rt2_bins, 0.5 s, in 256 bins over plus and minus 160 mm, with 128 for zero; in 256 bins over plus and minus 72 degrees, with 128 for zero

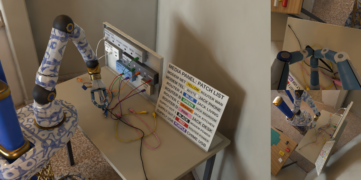R 308 -130 954, -37 -58 -72, 39 61 -69, 5, tips 0 -16 145, 6 0 141, -9 1 143. Base. Camera -569 -1078 2030, 62 50 -60, 63 -78 0

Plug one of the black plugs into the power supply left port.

0 147 234 132 128 127 177 255 128 128 128 128 128 128 128 128 128 128 128 128
